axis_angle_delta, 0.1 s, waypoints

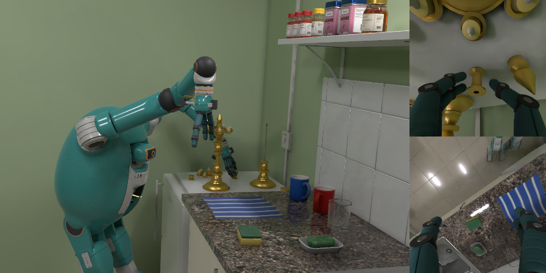R 510 -321 367, 0 0 -100, 0 100 0, 126, tips 0 -75 146, 12 74 147, -12 74 147. L 397 619 32, 45 1 -89, -2 100 0, 40, tips 0 29 145, 12 -28 147, -12 -28 146. Base. Camera 982 -1772 633, -30 94 -17, 95 31 4

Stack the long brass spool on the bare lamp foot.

right position: 0.0 0.0 0.0
left position: 0.0 0.0 0.0; rotation: 0.08 0.87 0.49 0.2; gripper: 3.0; thumb: 0.0 -0.5 0.0; index: 0.0 0.6 0.0; middle: 0.0 0.4 0.1
base: 0.0 0.1 0.0
